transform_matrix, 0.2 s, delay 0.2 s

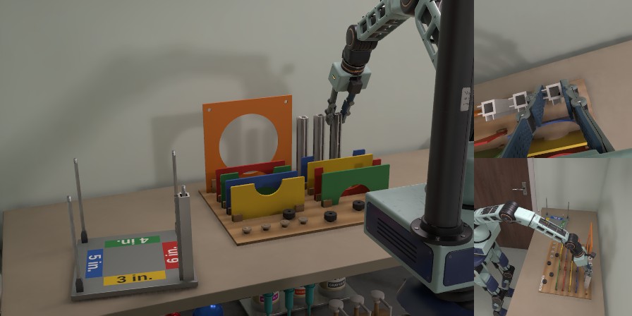R 798 -130 190, 47 0 -88, 0 -100 0, 30. Base. Camera -801 680 696, 90 -28 -33, -31 -95 -2
matrix: 0.882 0.003 0.472 0.798 0.002 -1.000 0.003 -0.130 0.472 -0.001 -0.882 0.190; gripper: 0.030
base: 0.000 0.000 0.000

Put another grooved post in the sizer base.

matrix: 0.881 0.002 0.473 0.798 0.002 -1.000 0.002 -0.130 0.473 -0.001 -0.881 0.198; gripper: 0.000
